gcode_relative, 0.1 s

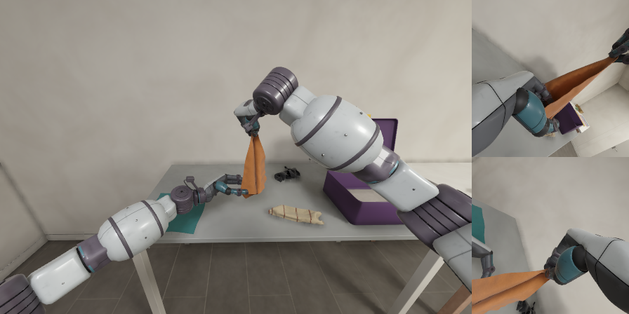R 871 -61 1212, 55 -25 -80, 72 62 30, 0, tips 19 47 153, 29 60 154, 6 59 154. L 832 -37 987, -21 -98 -5, -98 21 -1, 37, tips 22 -29 153, 30 -86 155, 6 -86 154. Base. Head 0 24. Camera 239 0 1389, 91 0 -41, 0 -100 0

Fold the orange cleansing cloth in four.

T2 G91 G1 X0.0 Y0.0 Z0.0 A0.0 B0.0 C0.0 S30.3
T2 M100 (index) 0.0 2.1 0.0
T2 M100 (middle) 0.0 2.3 0.0
